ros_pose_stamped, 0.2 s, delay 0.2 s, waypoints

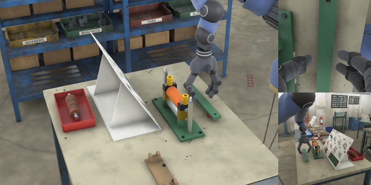R 504 -202 56, 1 0 -100, -99 17 -1, 49, tips 0 -37 177, 15 36 178, -15 35 178. Base. Camera 1438 1013 1034, -39 -75 -54, -87 48 -3
pose: {position: {x: 0.5036, y: -0.2022, z: 0.0556}, orientation: {x: -0.645, y: 0.764, z: -0.002, w: 0.002}}
gripper: {position: 0.0495}
thumb: {thumb_x: 0.0000, thumb_y: -0.0365, thumb_z: 0.1768}
index: {index_x: 0.0152, index_y: 0.0355, index_z: 0.1780}
middle: {middle_x: -0.0152, middle_y: 0.0354, middle_z: 0.1784}
base: {forward: 0.0000, left: 0.0000, turn_left: 0.000}

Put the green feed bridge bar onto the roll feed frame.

pose: {position: {x: 0.5032, y: -0.2022, z: 0.0287}, orientation: {x: -0.645, y: 0.764, z: -0.002, w: 0.003}}
gripper: {position: 0.0493}
thumb: {thumb_x: 0.0000, thumb_y: -0.0366, thumb_z: 0.1768}
index: {index_x: 0.0152, index_y: 0.0356, index_z: 0.1779}
middle: {middle_x: -0.0152, middle_y: 0.0355, middle_z: 0.1783}
base: {forward: 0.0001, left: 0.0000, turn_left: 0.001}
